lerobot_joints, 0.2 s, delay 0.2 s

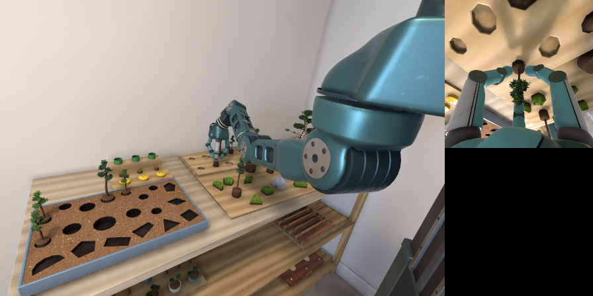R joints 45 63 49 27 -82 140, 557 -411 69, 0 0 -100, -100 2 0, 27, tips 0 -22 152, 19 11 153, -18 11 153. Torso joints 583. Base. Camera 94 365 477, 46 -81 -37, -84 -53 10
{"j1.pos": 45.1, "j2.pos": 63.2, "j3.pos": 48.7, "j4.pos": 26.5, "j5.pos": -81.7, "j6.pos": 139.5, "grip.pos": 18, "thumb_x.pos": 0.0, "thumb_y.pos": -21.8, "thumb_z.pos": 152.1, "index_x.pos": 18.8, "index_y.pos": 10.9, "index_z.pos": 152.7, "middle_x.pos": -18.4, "middle_y.pos": 10.6, "middle_z.pos": 152.6, "t1.pos": 583.0, "forward.pos": 0.0, "left.pos": 0.0, "turn_left.pos": 0.0}

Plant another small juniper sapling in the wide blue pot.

{"j1.pos": 45.1, "j2.pos": 62.3, "j3.pos": 48.3, "j4.pos": 26.7, "j5.pos": -80.4, "j6.pos": 138.8, "grip.pos": 11, "thumb_x.pos": 0.0, "thumb_y.pos": -15.9, "thumb_z.pos": 151.6, "index_x.pos": 12.7, "index_y.pos": 7.3, "index_z.pos": 151.0, "middle_x.pos": -13.2, "middle_y.pos": 7.6, "middle_z.pos": 151.0, "t1.pos": 583.1, "forward.pos": 0.0, "left.pos": 0.0, "turn_left.pos": 0.0}
